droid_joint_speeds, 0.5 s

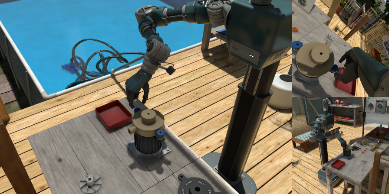R joints 60 60 -75 128 37 -76 70, 480 -150 194, 1 1 -100, 100 0 1, 23, tips 15 21 124, 15 73 125, 6 43 74, -10 40 66, -22 39 59. Torso joints 782. Base. Camera 907 528 856, -44 -65 -62, -82 57 0

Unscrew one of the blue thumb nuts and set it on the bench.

[-0.05, -0.11, -0.01, -0.03, -0.13, -0.22, 0.26, 0.77, 0.000, 0.000, 0.000, 0.000, 0.000, 0.000, 0.000, 0.000, 0.000, 0.000, 0.000, 0.000, 0.000, 0.000, 0.000, 0.000, 0.000, 0.000, 0.000]
